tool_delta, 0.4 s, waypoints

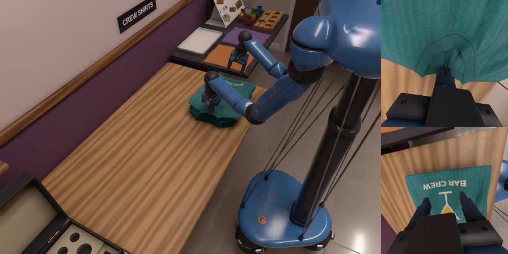R 229 971 1443, -15 98 8, 88 17 -45, 70. L 77 1072 1202, 0 100 0, 90 0 -44, 3. Base. Camera 1144, -2 70 71, 100 3 0

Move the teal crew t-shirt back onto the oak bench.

R500500500 L498500493500500500498 B500500500
